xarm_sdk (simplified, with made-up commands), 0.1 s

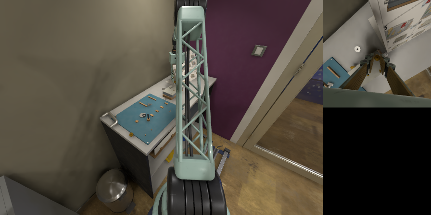R 561 -778 94, 0 0 -100, -71 -70 0, 23. Head -53 39. Camera 31 142 618, 46 -62 -63, -80 -60 0
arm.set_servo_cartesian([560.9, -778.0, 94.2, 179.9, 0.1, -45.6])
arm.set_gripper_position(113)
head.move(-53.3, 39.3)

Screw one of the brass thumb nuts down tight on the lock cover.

arm.set_servo_cartesian([560.9, -778.0, 90.2, 179.9, -0.4, -45.6])
arm.set_gripper_position(77)
head.move(-53.1, 39.2)
